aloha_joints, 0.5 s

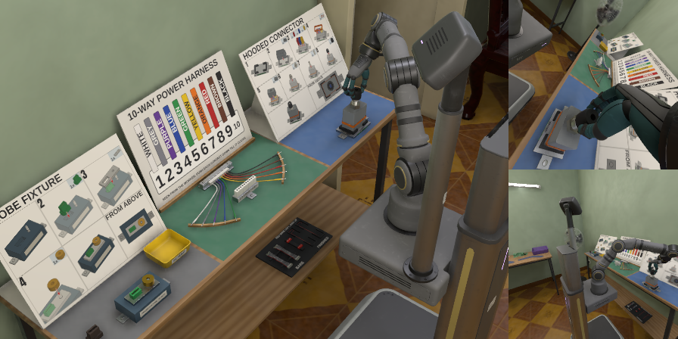R joints 31 29 -21 73 39 102 -125, 399 -226 138, -1 0 -100, 27 96 -1, 26, tips 13 18 105, 18 56 106, 3 57 105. Torso joints 416. Base. Camera -548 1381 1372, 50 -58 -64, -77 -63 -2
[0.546, 0.513, -0.360, 1.272, 0.687, 1.778, -2.184, 0.33, 0.013, 0.018, 0.105, 0.018, 0.056, 0.106, 0.003, 0.057, 0.105, 0.416, 0.000, 0.000, 0.000]

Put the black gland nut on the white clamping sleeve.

[0.545, 0.522, -0.358, 1.287, 0.685, 1.758, -2.195, 0.15, 0.014, 0.035, 0.101, 0.017, 0.045, 0.102, 0.003, 0.050, 0.103, 0.416, 0.000, 0.000, 0.000]
